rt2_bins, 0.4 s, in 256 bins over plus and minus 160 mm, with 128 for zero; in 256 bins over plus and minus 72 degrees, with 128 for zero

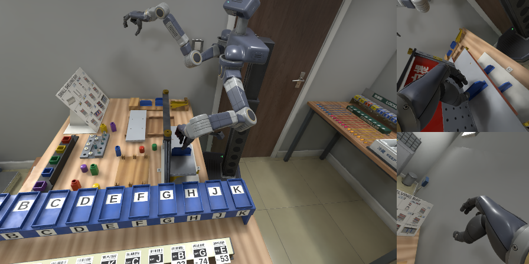R 673 -51 1353, 47 -24 -85, 85 -13 51, 56, tips 15 11 124, 23 82 125, 6 82 125, -10 40 66, -22 40 59. L 276 569 1029, 30 0 -95, -13 99 -4, 18, tips 15 -30 125, 23 -63 125, 6 -63 125, -10 -40 66, -21 -39 59. Base. Camera 236 1217 1610, -3 -79 -61, -99 -5 10

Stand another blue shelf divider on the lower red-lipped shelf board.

0 128 128 128 128 128 128 107 128 128 128 128 128 128 128 128 128 128 128 128 128 128 128 124 127 138 135 121 132 209 128 128 128 128 128 128 128 128 128 128 128 128 128 128 128 128 128 128
